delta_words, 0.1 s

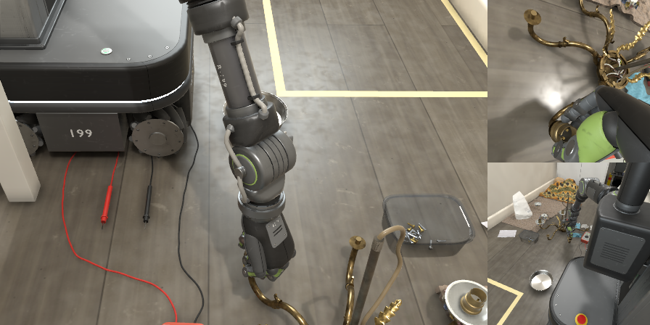R 42 654 442, -42 86 27, 63 50 -59, 28, tips 16 28 113, 26 72 114, 7 72 114, -12 48 55, -26 46 51. Camera 756, 3 71 70, 100 -4 0

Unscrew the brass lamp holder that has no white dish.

R away 1 ccw 28 close 15t501513496i499493499m500494499r500500500l500499500
